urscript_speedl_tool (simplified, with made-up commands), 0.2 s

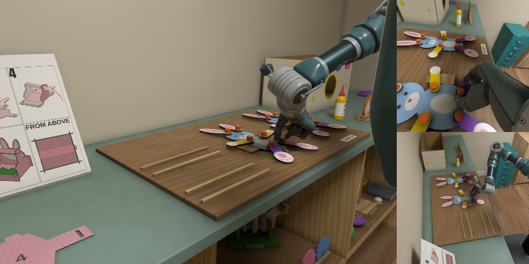R 240 268 832, -24 87 44, 88 0 48, 13, tips 15 28 124, 16 67 125, 6 45 65, -10 42 58, -22 41 53. Base. Camera 312, 0 30 95, 100 -1 0

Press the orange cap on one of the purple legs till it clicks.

speedl(in_tool([0.021, 0.000, -0.040, 0.02, -0.10, -0.22]), a=5)
rq_move(213)
set_thumb([0.000, 0.000, 0.000])
set_index([0.000, 0.000, 0.000])
set_middle([0.000, -0.013, 0.020])
set_ring([0.000, 0.000, 0.021])
set_little([0.000, -0.008, 0.020])
set_base([0.000, 0.000, 0.00])
